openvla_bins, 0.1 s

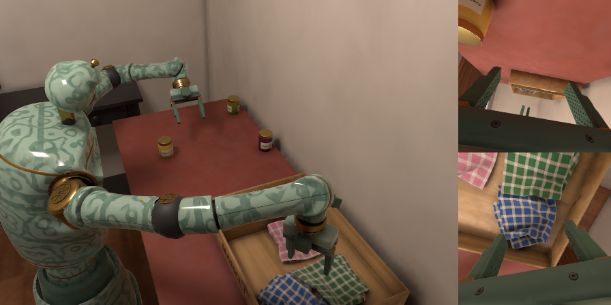R 186 253 880, 10 81 58, 81 27 -51, 80. L -149 -136 1470, 28 95 -16, 93 -23 28, 90. Base. Camera 906, -1 -80 -60

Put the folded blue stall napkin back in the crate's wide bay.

126 131 127 130 138 137 186 128 128 128 128 128 128 208 128 128 128
